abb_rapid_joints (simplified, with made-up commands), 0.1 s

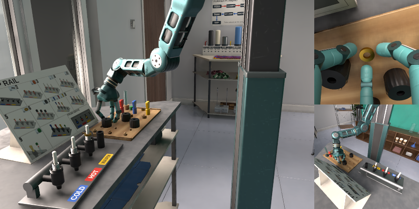R joints 33 20 66 39 -75 103, 477 -182 24, 0 0 -100, -80 -60 0, 32, tips 0 -24 153, 21 12 152, -21 12 152. Torso joints 741. Base. Camera 43 930 439, 18 -94 -29, -98 -18 -3
MoveAbsJ [33.4,20.0,66.3,38.9,-74.9,102.9], v10, fine, tool0;
g_MoveTo 32.2;
Set_thumb [0.0,-24.4,152.7];
Set_index [21.1,12.2,152.3];
Set_middle [-21.2,12.2,152.4];
Set_torso [740.6];
Set_base [0.0,0.0,0.0];

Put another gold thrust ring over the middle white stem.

MoveAbsJ [33.4,19.8,66.3,38.9,-74.8,102.7], v10, fine, tool0;
g_MoveTo 32.5;
Set_thumb [0.0,-25.5,152.4];
Set_index [21.1,11.9,152.3];
Set_middle [-21.9,12.3,152.3];
